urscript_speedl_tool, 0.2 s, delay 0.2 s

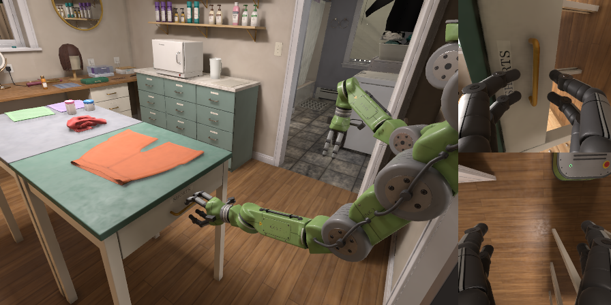R 470 444 964, 0 100 0, -57 0 -82, 126, tips 18 -74 147, 18 74 147, -18 74 147, -18 -74 147. L -105 601 734, -79 31 53, 26 95 -17, 40, tips 18 28 147, 18 -28 146, -18 -28 146, -18 28 146. Base. Camera 653, 2 45 89, 100 -5 0

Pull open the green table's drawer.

speedl(in_tool([0.000, 0.000, 0.000, 0.00, 0.00, 0.00]), a=5) # right
rq_move(0) # right
set_thumb([0.000, 0.000, 0.000]) # right
set_index([0.000, 0.000, 0.000]) # right
set_middle([0.000, 0.000, 0.000]) # right
set_ring([0.000, 0.000, 0.000]) # right
speedl(in_tool([-0.001, 0.001, 0.027, 0.00, 0.00, 0.00]), a=5) # left
rq_move(174) # left
set_thumb([0.000, 0.000, 0.000]) # left
set_index([0.000, 0.000, 0.000]) # left
set_middle([0.000, 0.000, 0.000]) # left
set_ring([0.000, 0.000, 0.000]) # left
set_base([0.000, 0.000, 0.00])
